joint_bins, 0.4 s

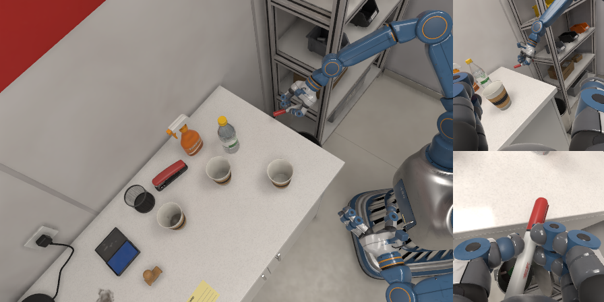R joints 65 28 52 99 -9 20 30, 574 -356 965, 71 27 -65, 48 -86 17, 7, tips 0 -16 108, 15 11 108, -15 16 110. L joints -2 14 -20 109 69 88 -55, 431 117 1129, 11 -99 -7, -94 -8 -32, 115, tips 0 72 116, 15 -71 117, -15 -71 117. Torso joints 70. Camera 685 332 2076, 12 -44 -89, -98 8 -17

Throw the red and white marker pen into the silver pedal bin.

151 134 117 161 142 77 136 8 128 128 128 128 128 128 128 128 128 128 128 128 128 128 128 128 255 128 128 128 128 128 128 128 128 128 128
